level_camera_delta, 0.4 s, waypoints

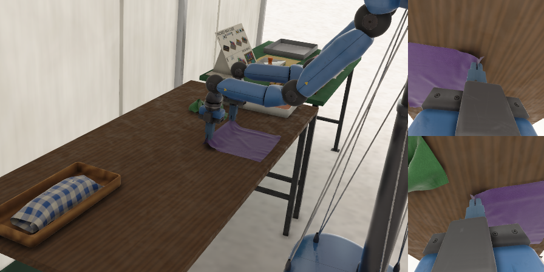R 189 787 2060, -3 100 2, 90 4 -43, 2. L 80 786 1828, -3 100 1, -91 -3 42, 2. Base. Camera 1632, 3 40 92, 100 -7 0

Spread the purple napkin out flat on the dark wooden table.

R483509508499500497503 L483509508498500498498 B500500500
